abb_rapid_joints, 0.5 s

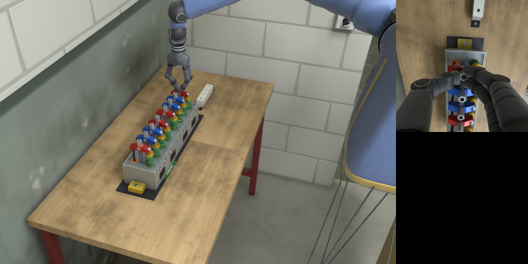R joints 99 35 -119 73 -69 14 -52, 923 -352 205, 0 0 -100, -100 -3 0, 2, tips 0 -14 176, 15 10 178, -15 10 178. Torso joints 897. Base. Camera 251 1156 1162, 29 -75 -60, -93 -36 0
MoveAbsJ [98.9,34.6,-118.9,73.2,-68.8,13.5,-52.4], vmax, fine, tool0;
g_MoveTo 1.8;
Set_thumb [0.0,-14.1,175.9];
Set_index [15.2,10.3,177.5];
Set_middle [-15.2,10.2,177.7];
Set_torso [897.0];
Set_base [0.0,0.0,0.0];

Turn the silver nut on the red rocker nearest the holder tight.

MoveAbsJ [94.0,36.1,-109.5,71.4,-74.8,8.4,2.1], vmax, fine, tool0;
g_MoveTo 0.0;
Set_thumb [0.0,6.7,165.2];
Set_index [15.2,-5.7,170.0];
Set_middle [-15.2,-6.6,169.6];
Set_torso [900.3];
Set_base [0.0,-0.1,0.0];
